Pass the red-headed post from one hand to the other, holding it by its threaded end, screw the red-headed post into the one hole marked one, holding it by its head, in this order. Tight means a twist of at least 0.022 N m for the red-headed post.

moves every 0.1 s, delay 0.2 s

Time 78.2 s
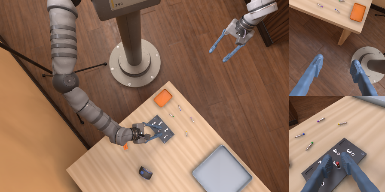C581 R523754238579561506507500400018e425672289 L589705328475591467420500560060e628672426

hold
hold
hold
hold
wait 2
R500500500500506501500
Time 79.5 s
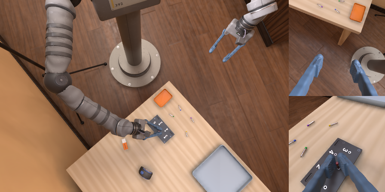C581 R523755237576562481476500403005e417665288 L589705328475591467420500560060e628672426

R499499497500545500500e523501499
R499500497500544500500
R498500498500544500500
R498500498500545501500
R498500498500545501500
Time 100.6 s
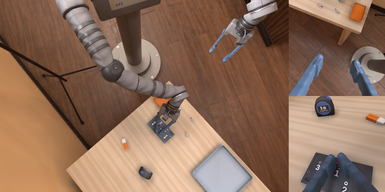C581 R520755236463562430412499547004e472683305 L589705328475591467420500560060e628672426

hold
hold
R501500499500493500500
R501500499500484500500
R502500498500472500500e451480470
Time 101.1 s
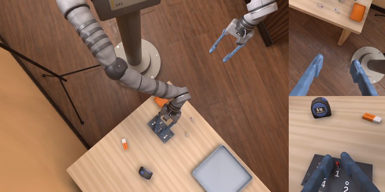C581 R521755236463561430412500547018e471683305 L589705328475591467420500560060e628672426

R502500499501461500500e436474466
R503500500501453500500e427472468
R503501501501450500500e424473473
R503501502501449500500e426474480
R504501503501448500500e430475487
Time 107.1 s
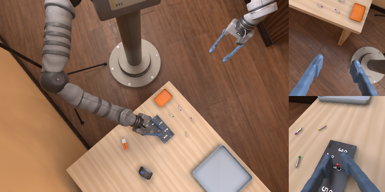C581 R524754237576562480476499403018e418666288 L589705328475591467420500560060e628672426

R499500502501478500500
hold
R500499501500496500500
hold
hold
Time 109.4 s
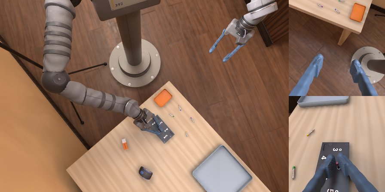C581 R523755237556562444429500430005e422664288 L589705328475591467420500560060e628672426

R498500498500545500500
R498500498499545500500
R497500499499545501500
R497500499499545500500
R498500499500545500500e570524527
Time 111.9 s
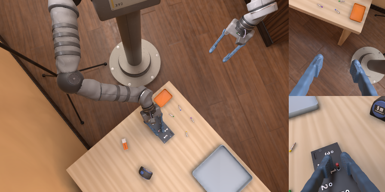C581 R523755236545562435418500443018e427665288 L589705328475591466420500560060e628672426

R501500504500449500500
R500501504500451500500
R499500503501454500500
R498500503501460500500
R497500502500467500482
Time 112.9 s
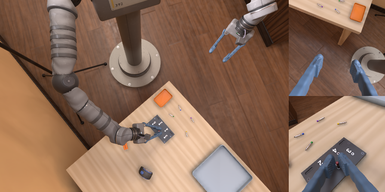C581 R523755238579562505507500400004e424672289 L589705328475591467420500560060e628672426

R501500500500501500500
R500500499500508500500
R500500499500517500500e482486499
R501500498500528500500e477480499
R501500497500537500500e481478499
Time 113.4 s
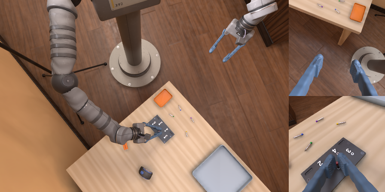C581 R523755238579562499499500400005e422670289 L589705328475591467420500560060e628672426

R500500497500542499500e492480499
R500499497500544499500e504486499
R499499497500544499500e516493499
R499500497501545500500
R498500497500545500500
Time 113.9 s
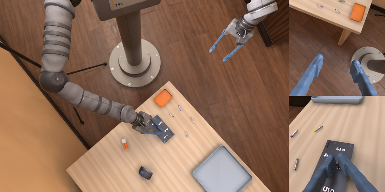C581 R523755237565561455443500418005e419663288 L589705328475591467420500560060e628672426

R498500497500545500500
R498500497500545500500
R498500498500545500500e558518508
R497500498500545500500
R497500498499545501500
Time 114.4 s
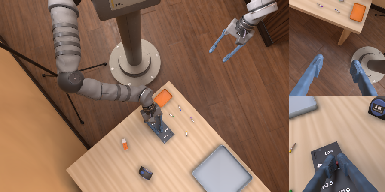C581 R522755236524562425405500470005e437668290 L589705328475591467420500560060e628672426

R497500499499545501500
R497500499499544500500
R498500500499539500500
R498500500500531500512
R498500500500519500500
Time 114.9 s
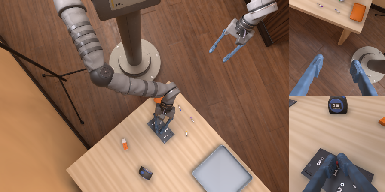C581 R521755236474562426406499533005e464679300 L589705328475591467420500560060e628672426

R499500500499509499500
R499500499499503499500
R500500500
hold
R501500500500498500500
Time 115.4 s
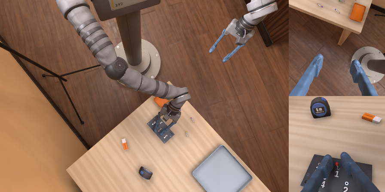C581 R520755236462562431413500549018e472682306 L589705328475591467420500560060e628672426

R501500499500491500500
R501500498500481500500e468484478
R501500498500468500500e448476468
R502500499500458500500e434471466
R502501500501452500500e426472469
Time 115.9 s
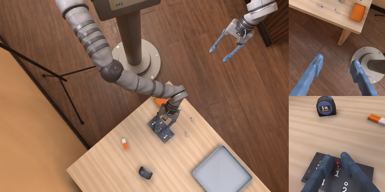C581 R521754236475561425405500531018e463678299 L589705328475591466420500560060e628672426

R503501501501449500500e425473475
R504500502501448500500e428475482
R504500503501448500500e432477488
R504500504501448500500e434486494
R503500504501448499500e442492498
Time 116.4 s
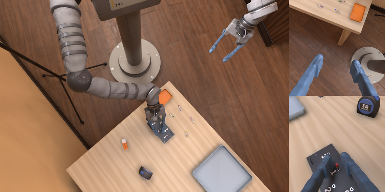C581 R522755236530562427408499461018e434667289 L589705328475591466420500560060e628672426

R503500504500448499500
R502498503500449499500
R501499503500450499500
R499500503500452500500
R498501503501457500500
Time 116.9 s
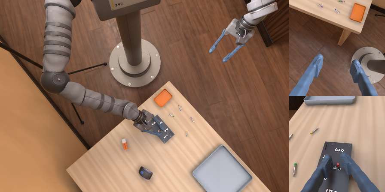C581 R524755237572561467458499409018e418664288 L589705328475591466420500560060e628672426

R498500503501463500500
R498499502501474500500
hold
R500500501500494500500
hold
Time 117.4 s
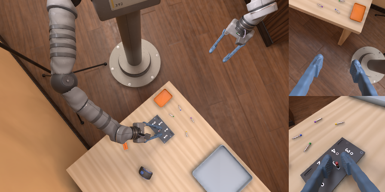C581 R523755238578562505506500400018e425671289 L589705328475591467420500560060e628672426

hold
hold
R500499500500500500482
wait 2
R500500500
hold
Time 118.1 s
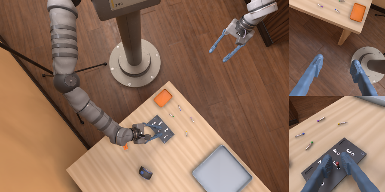C581 R523755238578562506508500400005e426671289 L589705328475591467420500560060e628672426

hold
R500500500500502500500
R500500499500509500500
R501500499500518500500
R501500498500529499500
R501500497500538499500
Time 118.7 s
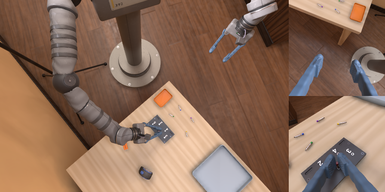C581 R523755238579562501502500400004e422669289 L589705328475591467420500560060e628672426

R500500497500542499500
R500500497501544500500e504488499
R499500497501544500500e516496499
R499500497501545500500e527503499
R498500498500545500500
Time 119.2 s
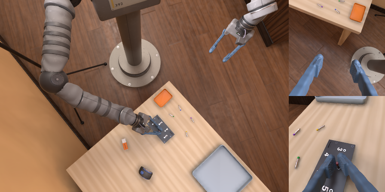C581 R523755237567561459448500415005e419664288 L589705328475591467420500560060e628672426

R498500498500545500500
R498500498500545500500
R498500498500545501500
R498500498499545501500
R498500499499545501500e567522519
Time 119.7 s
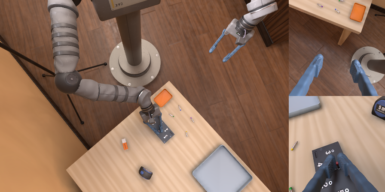C581 R522755236528562427406501465005e436670290 L589705328475591467420500560060e628672426

R498500499499545500500e569522525
R498500500499543500500
R498500500500538500500
R498500501500530500512
R499500501499518499500
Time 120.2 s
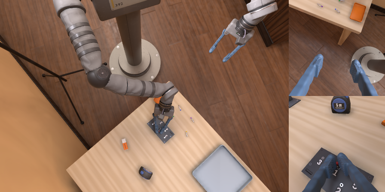C581 R521755236477562425404499529005e464679300 L589705328475591467420500560060e628672426

hold
R500500500
R500500500500500500500
hold
R500500499500498500500
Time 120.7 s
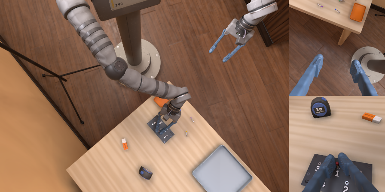C581 R520755236462561431412500548018e472682305 L589705328475591467420500560060e628672426

R501500499500490500500
R501500498500480500500
R502501499500467500500
R503501499500457500500e432474466
R503501500501451500500e426471470
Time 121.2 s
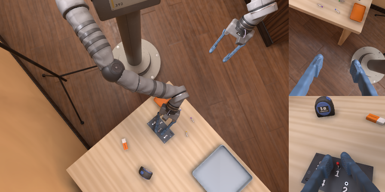C581 R521755236472561426406500535018e462679299 L589705328475591467420500560060e628672426

R503500501501449500500e426471476
R503500502501449500500e428474483
R504500503501448499500e433476489
R504500504501448499500
R503500504501447500500
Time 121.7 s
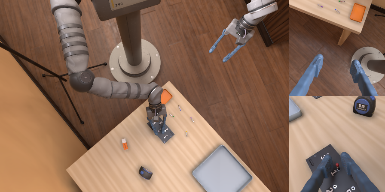C581 R522755236526561425406499467018e433668289 L589705328475591466420500560060e628672426

R502500504500448500500
R501500503500449500500
R500501504501451500500
R499500504501453500500
R499500503501458500500
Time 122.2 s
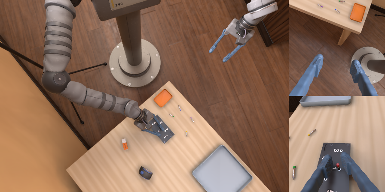C581 R524755237570561463453499412018e418664288 L589705328475591466420500560060e628672426

R498500503500464500482
R498500502500475500500
R499499501500486499500
hold
hold
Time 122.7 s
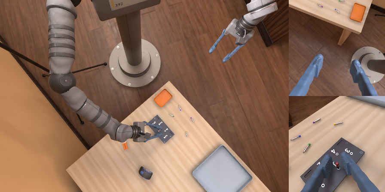C581 R523755238578562503505500400011e424672289 L589705328475591467420500560060e628672426

hold
hold
R501500500500506500500
R500499499500514500500
R501500498500525500500
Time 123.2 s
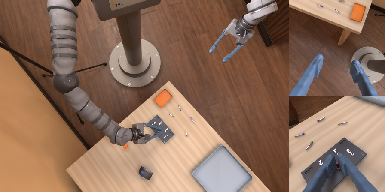C581 R523755238579561505506500400004e424672289 L589705328475591467420500560060e628672426

R501500498501535500500
R500499497501541500500
R500499497500544499500e501482499
R499499497500544499500e513491499
R499499497500544500500e523499499
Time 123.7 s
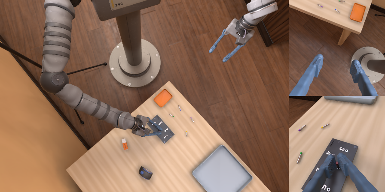C581 R523755237572561467458500409005e417664288 L589705328475591467420500560060e628672426

R499499497501544501500
R498500497500545501500
R498500498500545501500
R498500498500545500500
R498500498500545500500
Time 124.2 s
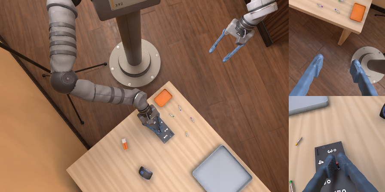C581 R522755236536562430411500454005e431666289 L589705328475591467420500560060e628672426

R497500498499545500500e564522517
R497500499499545501500e568523522
R497500499499545501500e570524529
R498500500499541500500
R498500500499534500512
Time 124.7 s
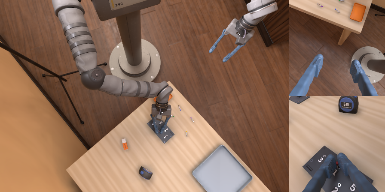C581 R521755236486562423402500518005e457676296 L589705328475591467420500560060e628672426

R498500500499523500500
R499500500
hold
hold
hold
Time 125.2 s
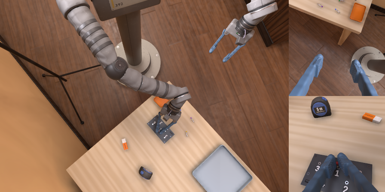C581 R520754236461561431413499549017e473682306 L589705328475591467420500560060e628672426

hold
R501501500500493499500
R501500499500484499500
R501500498500471500500
R502500498500461500500e437474466
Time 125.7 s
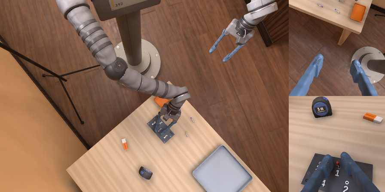C581 R521755236467561428409500542018e469681303 L589705328475591467420500560060e628672426

R503501500501454500500e429472468
R503500501501450500500e426471474
R503500502501449500500e427474480
R503500502501448500500e430475486
R504500503501448500500e436478492
